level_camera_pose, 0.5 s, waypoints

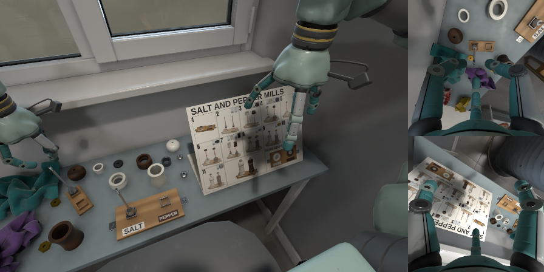R 171 252 316, 0 100 0, -93 0 -36, 142, tips 0 -82 147, 71 41 147, -71 41 147. L -426 384 313, 0 100 0, 98 0 -18, 39, tips 0 28 147, 24 -14 147, -24 -14 147. Base. Head -21 44. Camera 585, 0 70 72, 100 0 0
R543563329500600500407500464142t500500500i500500500m500500500 L393596328500600500598500482039t500500500i500500500m500500500 B500500500 E500500

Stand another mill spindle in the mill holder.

L391599328500600500598500482039
